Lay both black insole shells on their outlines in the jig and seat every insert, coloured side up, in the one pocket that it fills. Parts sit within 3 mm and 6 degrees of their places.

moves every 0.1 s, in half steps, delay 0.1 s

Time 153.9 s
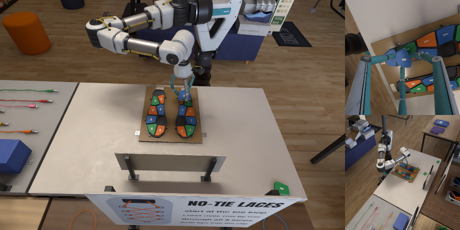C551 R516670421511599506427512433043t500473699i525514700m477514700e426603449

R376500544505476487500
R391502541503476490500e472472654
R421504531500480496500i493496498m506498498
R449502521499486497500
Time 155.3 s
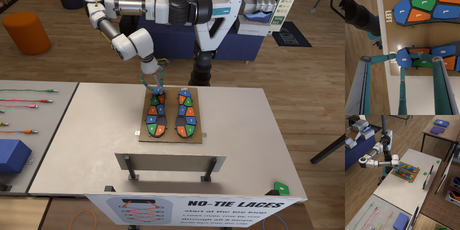C551 R487672431519597511444521420043t500473699i525514700m477514699e415595491

R499508502
R499504502
R498502499
R498500499t500503500i495497499m505498500
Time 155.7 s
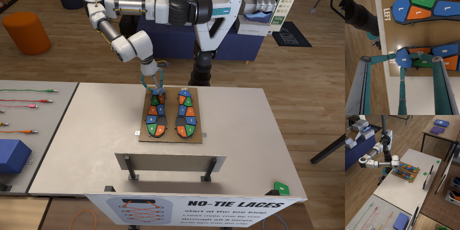C551 R486674431520597511443521420043t500473699i525514699m476514699e416595491

Rt500501500i498499500m502499500
Rt500500499i500501500m499500500
Rt500499499i501502500m499501499
Rt500499500i502502500m498501500
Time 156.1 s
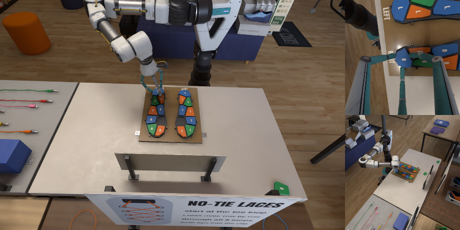C551 R486674431520597511443521420044t500471700i525514699m476514700e416595491

Rt500498500i503502500m498502500
Rt500498500i503503500m498501500
Ri503503501
R501496503497500501500i503503501
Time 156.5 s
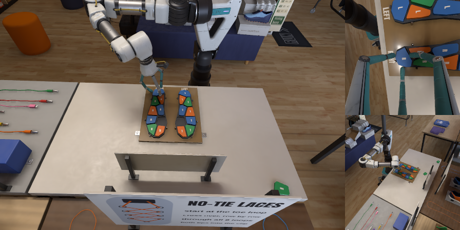C551 R486674431520597511443521420049t500469699i526515699m473515700e416595491

R503488504495500506500i503503501
R505478503493500514500i504503501
R507468504491500518500i502501500
R507460504491500518500i499499500
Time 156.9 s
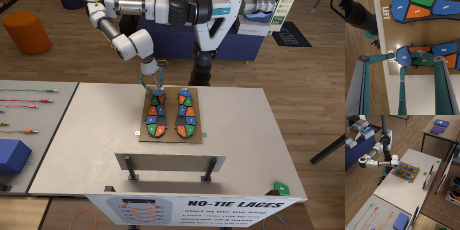C551 R486672431516598509443517420052t500469699i529517700m473515699e416595491

R504464505492500516500m499501500
R503472504493500514500t500499500
hold
hold
